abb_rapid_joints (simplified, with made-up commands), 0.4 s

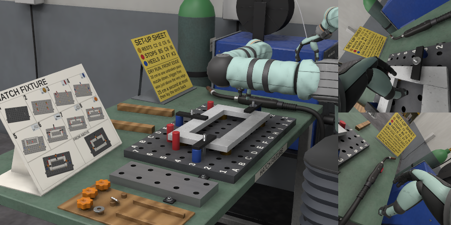R joints 31 130 -36 122 110 -38 42, 411 -440 186, 0 0 -100, 100 -8 0, 64, tips 13 1 104, 18 78 105, 3 77 105. L joints 91 28 -72 98 80 -83 83, 490 -86 109, 1 2 -100, -84 55 0, 24, tips 12 -14 105, 12 -65 105, 5 -36 62. Torso joints 251. Base. Camera -351 1454 623, 58 -75 -32, -79 -61 0
T_ROB_R: MoveAbsJ [31.5,129.9,-36.1,121.7,110.1,-38.3,42.1], v10, fine, tool0;
T_ROB_R: g_MoveTo 64.0;
T_ROB_R: Set_thumb [13.0,1.0,104.3];
T_ROB_R: Set_index [18.0,78.0,105.4];
T_ROB_R: Set_middle [3.0,77.2,104.9];
T_ROB_L: MoveAbsJ [91.3,28.4,-72.2,97.8,79.8,-83.5,83.5], v10, fine, tool0;
T_ROB_L: g_MoveTo 24.2;
T_ROB_L: Set_thumb [12.3,-13.9,104.6];
T_ROB_L: Set_index [12.3,-65.1,105.5];
T_ROB_L: Set_middle [5.3,-36.3,62.1];
Set_torso [251.0];
Set_base [0.0,0.0,0.0];

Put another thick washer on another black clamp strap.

T_ROB_R: MoveAbsJ [31.7,130.1,-36.2,121.7,110.4,-38.3,41.8], v10, fine, tool0;
T_ROB_R: Set_thumb [13.1,0.3,104.3];
T_ROB_R: Set_index [18.2,77.6,105.5];
T_ROB_L: MoveAbsJ [90.1,43.9,-74.1,111.6,81.9,-87.7,88.1], v300, fine, tool0;
T_ROB_L: g_MoveTo 24.3;
T_ROB_L: Set_thumb [12.4,-13.8,104.6];
T_ROB_L: Set_middle [5.3,-37.0,61.7];
Set_torso [250.1];
